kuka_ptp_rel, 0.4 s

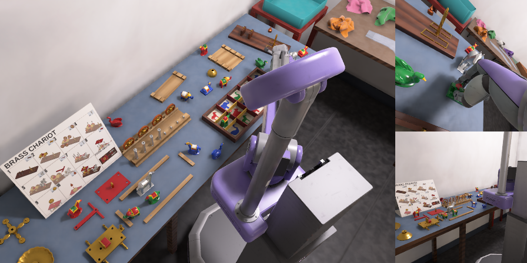R joints 46 79 235 -25 -49 44, 574 -610 39, 0 0 -100, 20 -98 0, 12, tips 15 32 122, 24 57 122, 6 61 123, -8 29 71, -16 29 62. Torso joints 682. Base. Camera -303 625 1405, 45 -35 -82, -55 -83 5

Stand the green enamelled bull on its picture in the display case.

PTP_REL {A1 0.03, A2 3.88, A3 -7.8, A4 1.31, A5 -3.51, A6 -2.10}
GRIP(0.0)
